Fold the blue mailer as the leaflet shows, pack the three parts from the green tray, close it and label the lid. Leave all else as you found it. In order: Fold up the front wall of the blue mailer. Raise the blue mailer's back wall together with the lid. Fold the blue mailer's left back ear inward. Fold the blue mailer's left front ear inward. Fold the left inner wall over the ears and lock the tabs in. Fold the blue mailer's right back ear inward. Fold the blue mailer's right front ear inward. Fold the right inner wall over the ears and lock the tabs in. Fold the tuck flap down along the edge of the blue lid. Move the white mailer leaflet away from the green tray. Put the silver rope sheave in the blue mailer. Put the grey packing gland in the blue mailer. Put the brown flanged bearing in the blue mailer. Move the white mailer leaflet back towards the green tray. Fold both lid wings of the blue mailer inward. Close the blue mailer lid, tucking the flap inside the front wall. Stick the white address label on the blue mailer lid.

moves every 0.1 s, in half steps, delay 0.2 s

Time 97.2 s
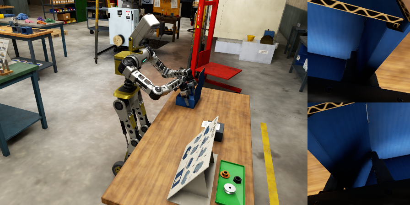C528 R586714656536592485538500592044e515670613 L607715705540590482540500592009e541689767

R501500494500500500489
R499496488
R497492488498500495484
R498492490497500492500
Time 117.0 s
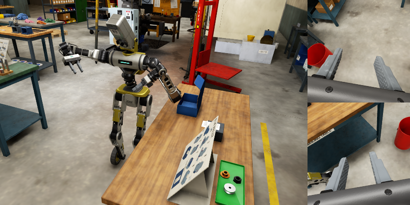C528 R381637607555564447431500428040e330624700 L477653579422561484512540591060e549679614

B549500500
B554500499
B558500499
B562500500
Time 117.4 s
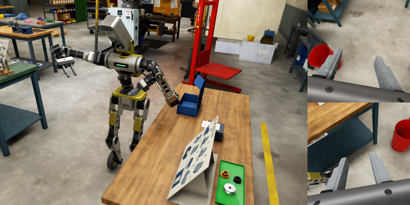C528 R375637591555564447431500428040e326624686 L472653563422561484512540591060e544679600

B565500500
B568500500
B569500500
B570500500
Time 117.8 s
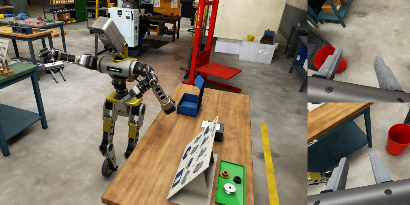C528 R366637565555564447431500428040e317624660 L463653537422561484513540591060e535679574

B570500499
B569500499
B568500500
B566500500
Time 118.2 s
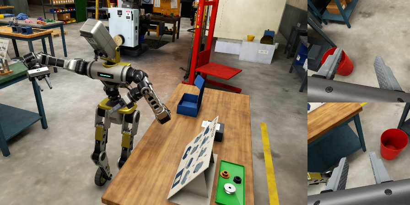C528 R355637532555564447431500428040e305624623 L451653503422561484513540591060e523679537

B563500500
B560500500
B556500500
B550500499
